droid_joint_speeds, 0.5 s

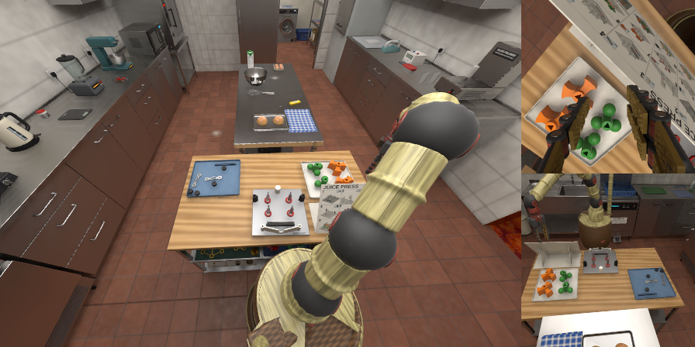R joints 64 20 19 80 -1 61 -88, 311 -569 1154, -1 0 -100, -42 91 0, 49. Torso joints 306. Base. Camera 41 154 1793, 57 -26 -78, -42 -91 0

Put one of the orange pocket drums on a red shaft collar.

[-0.15, 0.47, -0.16, -0.52, 0.01, 0.20, 0.32, 0.63, 0.000, 0.000, 0.000, 0.000]
